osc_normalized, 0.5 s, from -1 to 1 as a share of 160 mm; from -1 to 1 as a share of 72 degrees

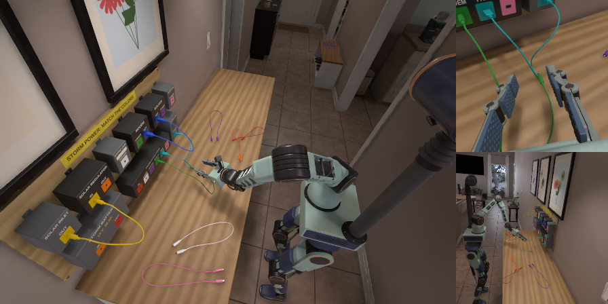R 584 -61 135, 76 -46 -47, -39 -89 23, 50. Base. Camera 335 625 992, 13 -69 -71, -97 -25 7

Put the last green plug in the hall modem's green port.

[0.250, -0.311, -0.428, 0.155, -0.042, -0.106, 0.28, 0.000, 0.000, 0.000]
